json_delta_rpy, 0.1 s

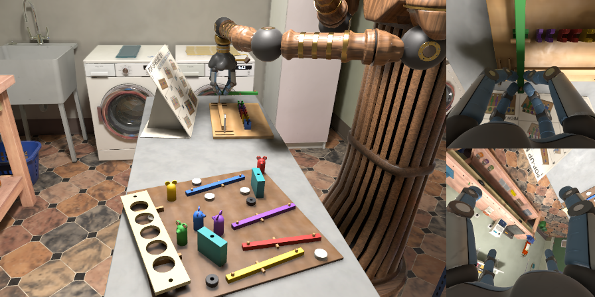R 773 -207 614, 57 3 -82, -1 100 3, 195, tips 0 -110 179, 109 0 179, 0 109 179, -109 0 179. L 504 -414 103, 0 0 -100, -58 82 0, 21, tips 0 21 177, 20 -1 176, 1 -20 176, -20 1 177. Base. Camera 897 1077 611, -23 -85 -46, -97 25 3

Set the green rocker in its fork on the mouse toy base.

{"left": {"position": {"x": -0.3, "y": 0.7, "z": 0.0}, "grip": 0.03}}
